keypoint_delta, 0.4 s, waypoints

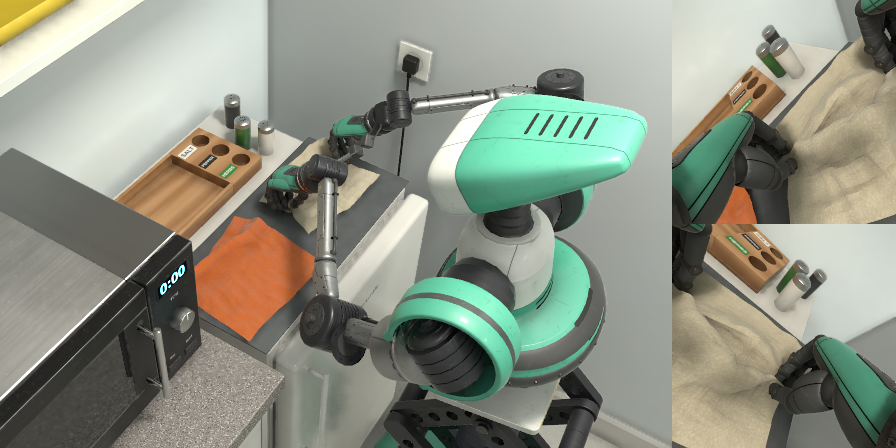R 88 1342 1495, -4 100 4, -87 -5 49, 2, tips 22 41 124, 21 57 126, 4 59 127, -13 55 122, -30 61 111. L -25 1342 1347, -4 100 5, 70 6 -72, 0, tips 20 -43 123, 21 -58 127, 4 -56 126, -13 -55 121, -28 -57 110. Base. Camera 2211, 4 72 69, 100 -5 0

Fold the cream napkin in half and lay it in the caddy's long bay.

R500499500497499502505499497t500502499i500498500m501495498r500499500l502496499 L500499500500500499500501499t500498499i500503499m500501499r500500500l500500500 B500500500
